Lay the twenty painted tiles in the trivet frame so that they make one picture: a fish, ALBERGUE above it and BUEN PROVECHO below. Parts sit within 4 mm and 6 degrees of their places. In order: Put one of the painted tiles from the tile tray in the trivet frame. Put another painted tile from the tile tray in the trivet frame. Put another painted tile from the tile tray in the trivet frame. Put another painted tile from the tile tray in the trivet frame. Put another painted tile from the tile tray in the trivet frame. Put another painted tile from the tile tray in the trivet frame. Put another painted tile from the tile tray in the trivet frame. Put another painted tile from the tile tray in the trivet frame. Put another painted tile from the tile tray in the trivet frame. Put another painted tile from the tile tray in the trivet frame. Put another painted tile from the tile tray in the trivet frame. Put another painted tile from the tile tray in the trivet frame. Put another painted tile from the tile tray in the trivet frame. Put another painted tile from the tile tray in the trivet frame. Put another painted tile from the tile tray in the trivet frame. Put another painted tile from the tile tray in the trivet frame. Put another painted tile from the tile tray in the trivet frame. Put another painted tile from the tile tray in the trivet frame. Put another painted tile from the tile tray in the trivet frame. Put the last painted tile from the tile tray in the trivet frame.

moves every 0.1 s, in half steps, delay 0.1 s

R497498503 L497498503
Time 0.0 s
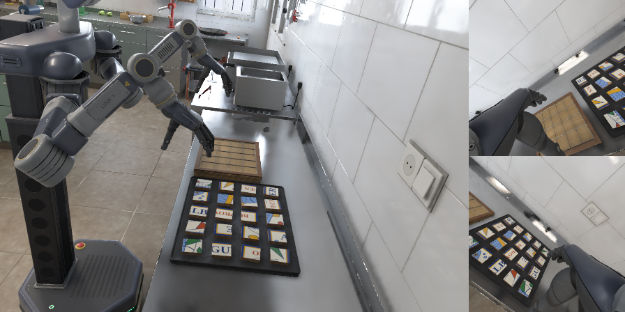C528 R481605457500600500600500507096t515488623i521606624m504606625r487607622l472604602e407603417 L491597565500600500400500492096t515512623i521394624m504394625r487393622l472396602e419595529

R499492503 L497494503
R499480503e500482500 L498480501e500482500
R496468501e498470501 L498468501e500468500
R496466501e498468501 L497466503e500468500
R496478501e500480500 L495480504e501480502
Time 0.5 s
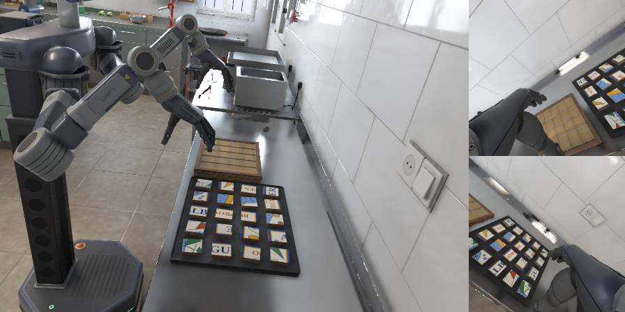C528 R481599457500600500600500507096t515488623i521606624m504606625r487607622l472604602e407597417 L491591565500600500400500492096t515512623i521394624m504394625r487393622l472396602e419589529

hold
R499498503
hold
hold
hold
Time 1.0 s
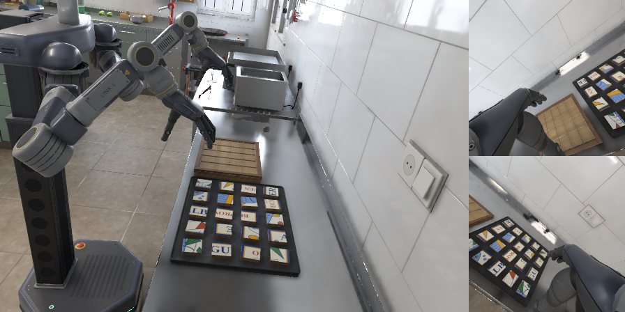C528 R481599457500600500600500507096t515488623i521606624m504606625r487607622l472604602e407596417 L491591565500600500400500492096t515512623i521394624m504394625r487393622l472396602e419588529

hold
Li501500500r500507501l500501501
Li502500500m501500500r500533498l502518507
Lm502500500r502562474l505549500
Li502500500r502556453l507563474
Lr503532451l505545454
Lr502508471l503517458
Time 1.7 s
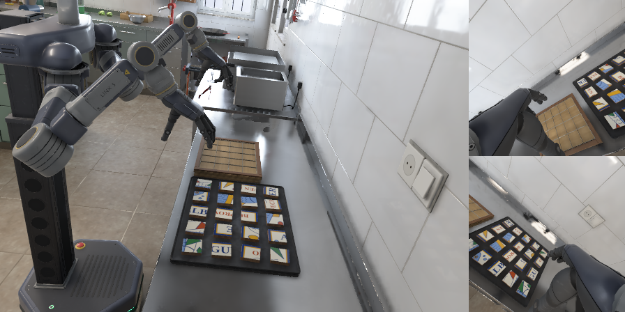C528 R481599457500600500600500507096t515488623i521606624m504606625r487607622l472604602e407596417 L491591565500600500400500492096t515512623i523395624m506394625r490458588l477455592e419588529

Lr500501490
Ll501500496
R492500502500498500500 Lr500499496l500499498
R482502504500494500500 Lr500500498
R466506507500486500500 Lr500500498l500500498
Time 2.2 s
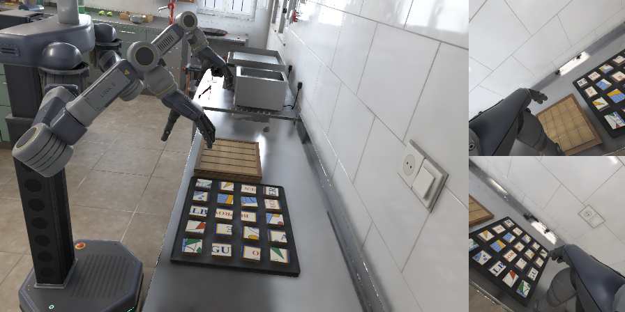C528 R480599457500600500600500509096t515488623i521606624m504606625r487607622l472604602e406597417 L491591565500600500400500492096t515512623i524395624m506394625r490460568l479461561e419588529

R447512511500478500500 Lr500500499l500500499
R430516512500472500500
R420518513500468500500
R415520515500464500500e444544508
R411522516500462500500e443544512 L499498503
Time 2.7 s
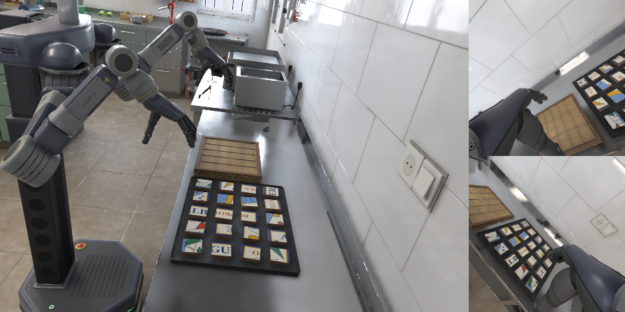C528 R464603460500600500595500532096t515488623i521606624m504606625r487607622l472604602e394608418 L491591565500600500400500492096t515512623i524395624m506394625r490460567l478461559e419588529

R411522516500462500500e447548517
R413522516500462500500e452548522
R416522515499464503500e457544522
R422520513499468503500e463538523
R436514510501474502500e471530520
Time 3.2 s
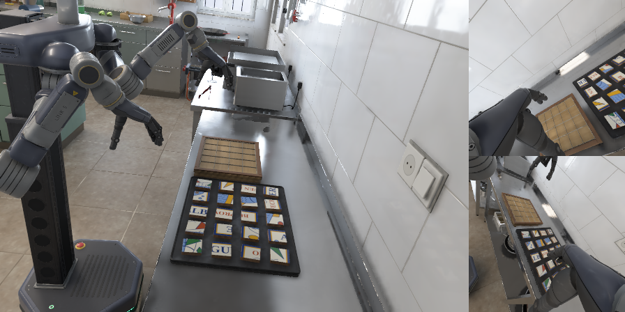C528 R441610463501600500578500562096t515488623i521606624m504606625r487607622l472604602e381620424 L491591565500600500400500492096t515512623i524395624m506394625r490460567l478461559e419588529

R454510509501480502500e480520515
R471506507501488502500
R485504505501494502500
R492500502
hold
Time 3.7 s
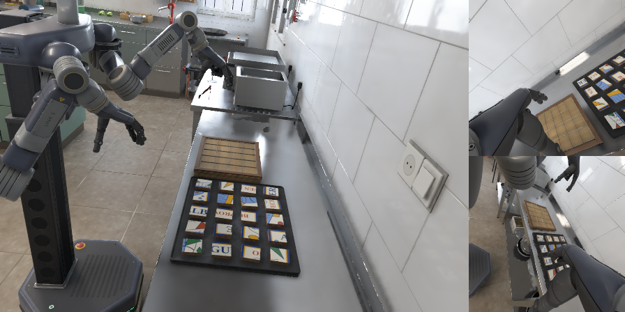C528 R432612465500600500569500572096t515488623i521606624m504606625r487607622l472604602e378624427 L491591565500600500400500492096t515512623i524395624m506394625r490460567l478461559e419588529

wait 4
R497498503
hold
R497498503
hold
hold
B501500497
B504498488
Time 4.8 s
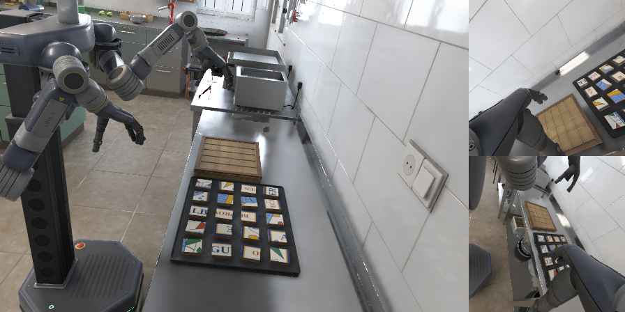C528 R431612465500600500570500572096t515488623i521606624m504606625r487607622l472604602e377624427 L491591564500600500400500493096t515512623i524395624m506394625r490460567l478461559e419588529

B509496474
B514493460
B518491448
B521489439
B524488433
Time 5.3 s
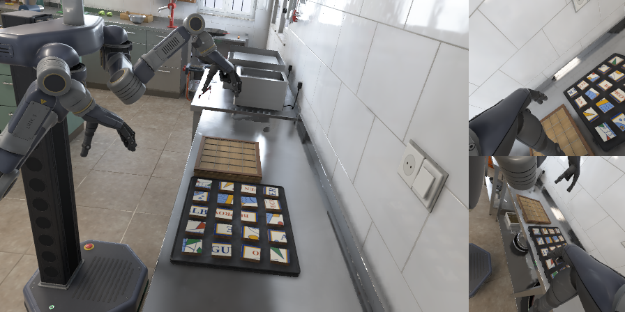C528 R426612449500600500582500558096t515488623i521606624m504606625r487607622l472604602e367624422 L503591536500600500401500511096t515512623i524395624m506394625r490460567l478461559e425588517

B525487429
B525487427
B523488430
B522489435
B519490444
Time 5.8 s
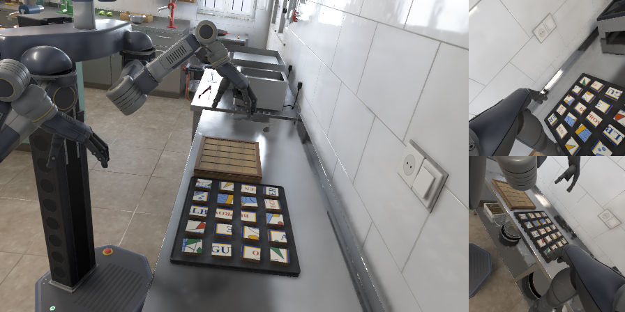C528 R413612430500600500594500535096t515488623i521606624m504606625r487607622l472604602e349624419 L510591494500600500407500537096t515512623i524395624m506394625r490460567l478461559e430588495

B516492454
B511495467
B506497481
hold
hold
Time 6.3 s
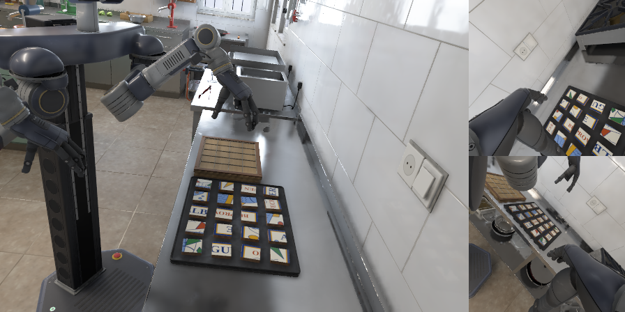C528 R408612425500600500596500526096t515488623i521606624m504606625r487607622l472604602e342624420 L510591480500600500410500544096t515512623i524395624m506394625r490460567l478461559e430588486

hold
hold
hold
hold
L504492501499500496500
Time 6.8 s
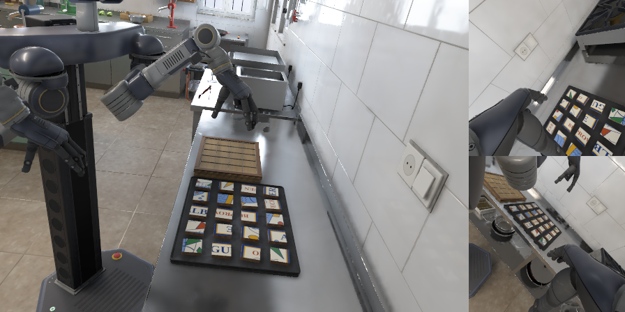C528 R408612425500600500596500527096t515488623i521606624m504606625r487607622l472604602e342624419 L510591480500600500410500544096t515512623i524395624m506394625r490460567l478461559e430588486

L514482498497498490500e515508501
L529470491493496485500e532516502
L541462483492494482500e541520503
L549454476493494477500e553530508
L551450469491496473500e563534513
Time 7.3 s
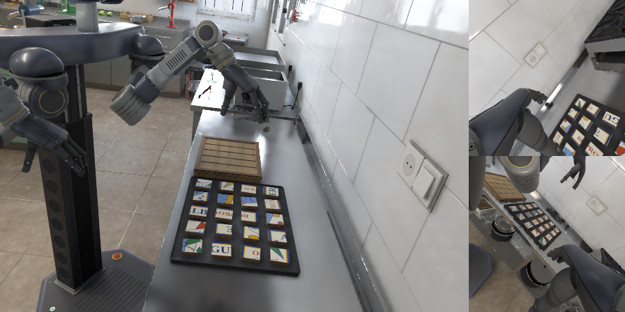C528 R408612425500600500596500527096t515488623i521606624m504606625r487607622l472604602e342623419 L519582476515599496410515541096t515512623i524395624m506394625r490460567l478461559e439592487

L553456462493498471500e567540518
L553466455493500473500e576542526
L552482447494502477500e581546535
L553508443498506482500e582548545
L551536443501506489500e581548554
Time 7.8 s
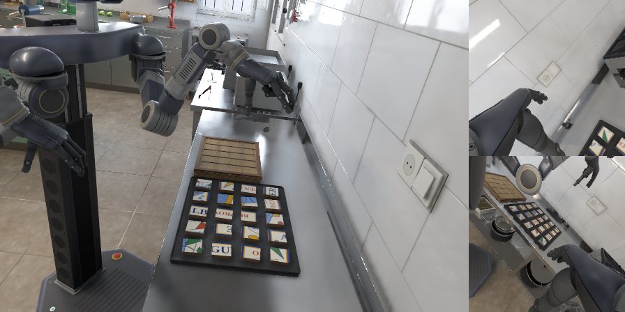C528 R408612425500600500596500527096t515488623i521606624m504606625r487607622l472604602e342624420 L536577460537592492417537541096t515512623i524395624m506394625r490460567l478461559e460604495

L551568450501506497500e577550561
L550598460502504506500e570550568
L549622476504502513500e563546572
L546640493504498520500e553542573
L541650510504494524500e545538574
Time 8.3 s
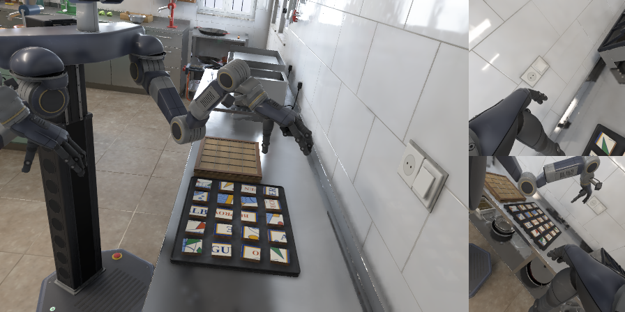C528 R408612425500600500596500527096t515488623i521606624m504606625r487607622l472604602e342624420 L548604452529596496414528543096t515512623i524395624m506394625r490460567l478461559e478616513

L535650524502492527500e537534570
L529644537500490527500e529530564
L520628542500488525500e520526556
L511606541500488521500e515518546
L505584536502490518500e511512534
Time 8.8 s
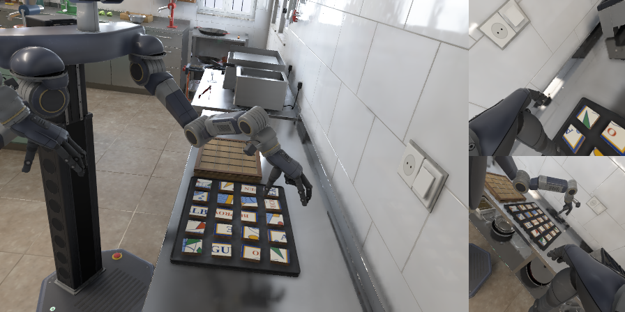C528 R408612425500600500596500527096t515488623i521606624m504606625r487607622l472604602e342624420 L555644462505600500406504534096t515512623i524395624m506394625r490460567l478461559e485623530

L503556528500492513500e507508523
L502530518500496506500e504506511
hold
hold
hold
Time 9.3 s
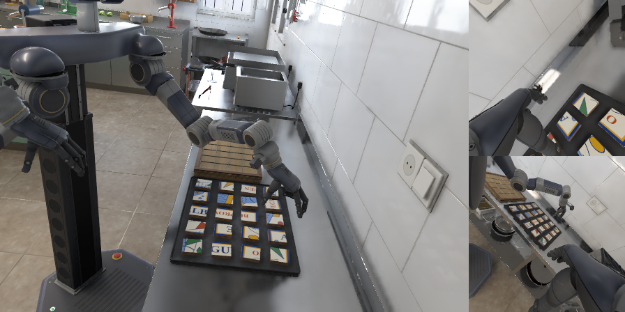C528 R408612425500600500596500527096t515488623i521606624m504606625r487607622l472604602e342624420 L555650464500600500405500531096t515512623i524395624m506394625r490460567l478461559e486625533

L499498503
hold
hold
L499498504
L497498505
L497498505
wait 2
L499504503500496500500t500499500i500501500m500501500
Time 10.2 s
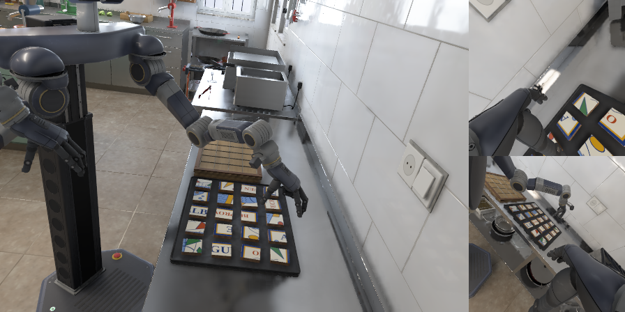C528 R408612425500600500596500527096t515488623i521606624m504606625r487607622l472604602e342624420 L555650465500600500405500531096t515512623i524395624m506394625r490460567l478461559e486625533

L500528500500484500500t500491501i500512501m500509500
L501556497500472500500t500489501i500515501m500512500
L503570495500464500500t500487501m500512500
L503568497500462500500t500495500m500505500
L501546497500474500500t500496500m500505500
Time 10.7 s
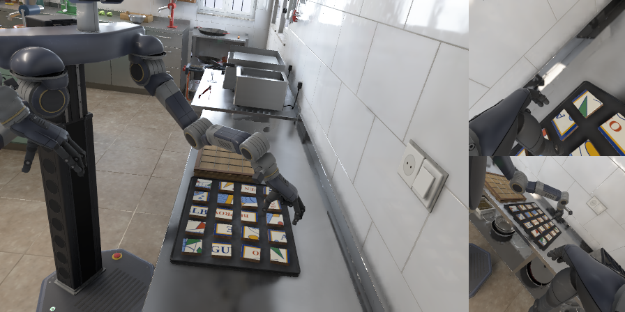C528 R408612425500600500596500527096t515488623i521606624m504606625r487607622l472604602e342624420 L555662464500600500400500510077t515500624i524409625m506406625r490460567l478461559e483626529

L498522501499488498500t500495500i500503500r500500499l501500500
L499506503497496499500t500498500i499500500
Li500499500
hold
hold
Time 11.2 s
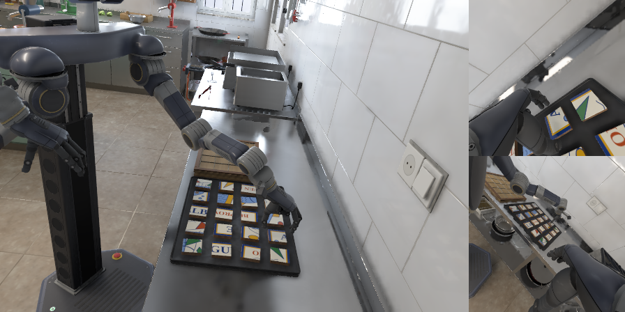C528 R408612425500600500596500527096t515488623i521606624m504606625r487607622l472604602e342624420 L555667463500600500400500500072t515496624i524410625m506410625r490460566l479461559e482626528

L499512503
L501522502
L499518503502500499500
hold
hold
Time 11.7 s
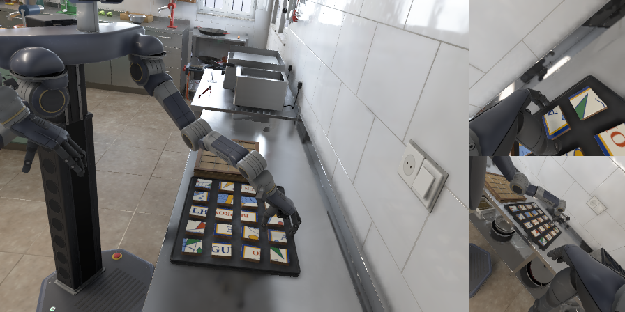C528 R408612425500600500596500527096t515488623i521606624m504606625r487607622l472604602e342624420 L556671463500600501400500500072t515496624i524409625m506410625r490460566l479461559e482626527

hold
L499500503
L501506502
L501510502
L499510503
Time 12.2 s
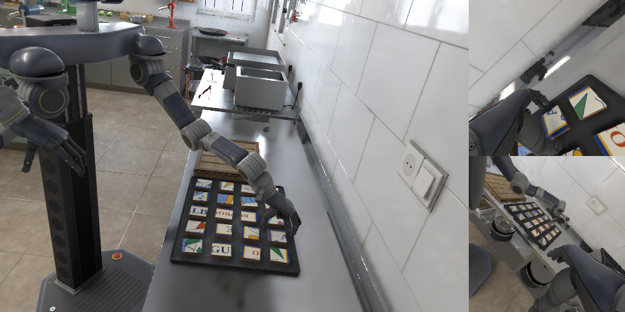C528 R408612425500600500596500527096t515488623i521606624m504606625r487607622l472604602e342624420 L556672463500600501400500501072t515496624i524409625m506410625r490460566l479461559e482626527

L497510503
L499510503
L499510503
L499508503
L499510503
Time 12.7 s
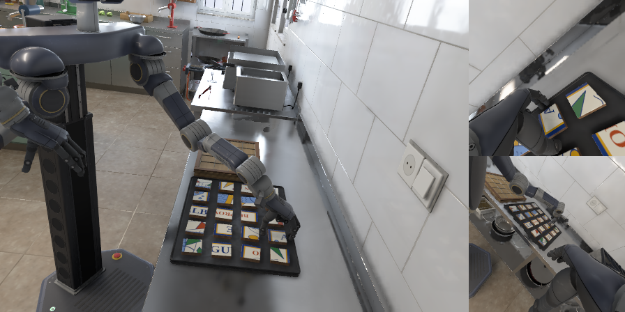C528 R408612425500600500596500527096t515488623i521606624m504606625r487607622l472604602e342624420 L556675463500600501400500501072t515496624i524409625m506410625r490460566l479461559e481627527

L499510503
L499510503
L497514505m501499500
L499498503
hold
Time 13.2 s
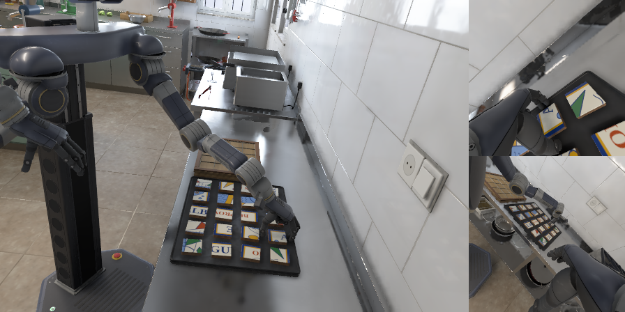C528 R408612425500600500596500527096t515488623i521606624m504606625r487607622l472604602e342624420 L556676463500600500400500500072t515497624i524409625m506410625r490460566l479461559e481626527

hold
hold
hold
Lm500500501
L499498504t500494500i500505500m500505500
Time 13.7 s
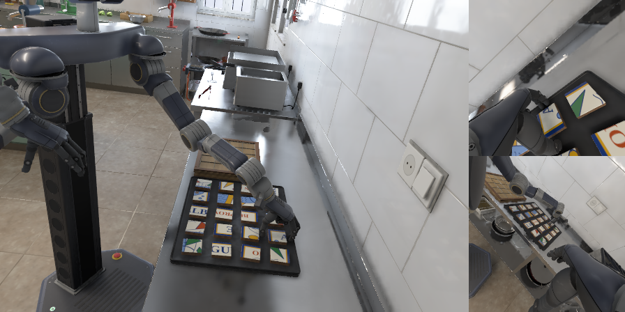C528 R408612425500600500596500527096t515488623i521606624m504606625r487607622l472604602e342624420 L556676463500600501400500501072t515497624i524410625m507409625r490460566l479461559e481627527

L499496504498500501500
L499496504i500505500m500505500
Lt500495500i500505500m500505500
Lt500495500i500505500m500505500
Li500505500m500505500
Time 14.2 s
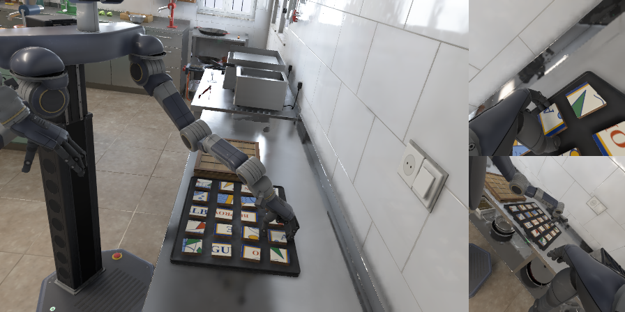C528 R408612425500600500596500527096t515488623i521606624m504606625r487607622l472604602e342624420 L556675463500600500400500500055t515488624i524418625m507418625r490460566l479461559e481627527

Lt500496500i500505500m500505500
Lt500501500i500501500m500505500
Lt500496500i500501500m500501500
Lt500489499i500503499m500503499r500499498l500500498
L499498503t501483498i499507499m500504499r500500497
Lt501485498m499506498r500500497l501500497
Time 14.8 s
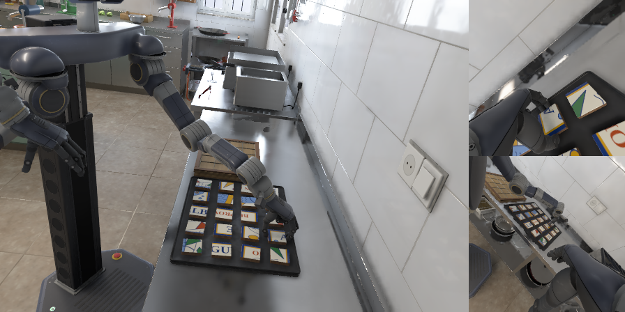C528 R408612425500600500596500527096t515488623i521606624m504606625r487607622l472604602e342624420 L556675463500600500400500500052t515486624i524420625m507419625r490460564l479461558e481627527

Lt501485498i499509499m499508498r500500497
Lr500500497l501499498
Lm500508499r500500497l500500498
L499494503r500500497l500500498
L499484503
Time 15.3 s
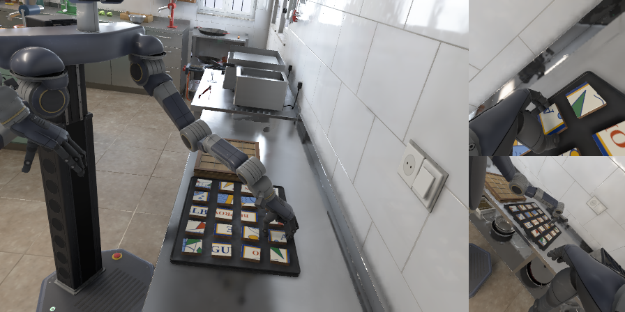C528 R408612425500600500596500527096t515488623i521606624m504606625r487607622l472604602e342624420 L556675463500600500400500500051t515486624i523420625m506420625r490460560l479460554e481627527

L498474507498502501500r500499497l500499498
L498462520498506501500
L496456539501510502500
L493458563501516502500t500485498r499499499l500499498
L489466583500522500500
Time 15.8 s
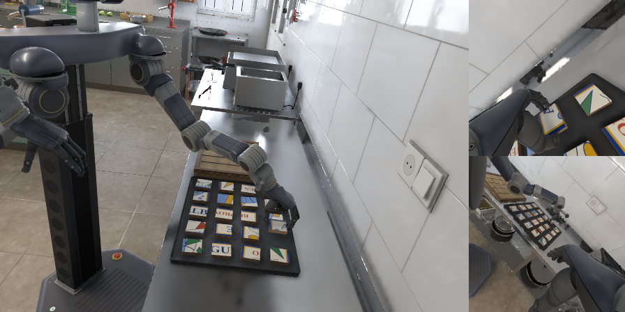C528 R408612425500600500596500527096t515488623i521606624m504606625r487607622l472604602e342624420 L555666471499600500400499508051t515486624i523420625m506420625r490459557l479459552e482631535

L489476600500528500500
L487482609501532502500r500499499
L487490614501532502500
L488498613501532502500
L488500613501532502500
